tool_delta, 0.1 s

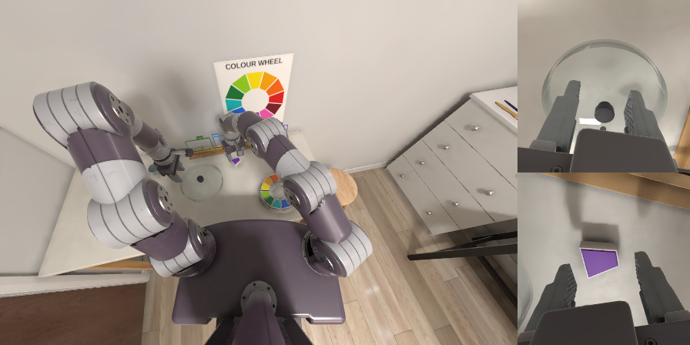R -113 704 497, 0 100 0, 81 0 59, 60. L -336 639 354, 0 100 1, -4 -1 100, 46. Base. Head 0 60. Camera 1560, 0 87 50, 100 0 0

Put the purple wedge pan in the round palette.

R500499503500500500500 L500500500
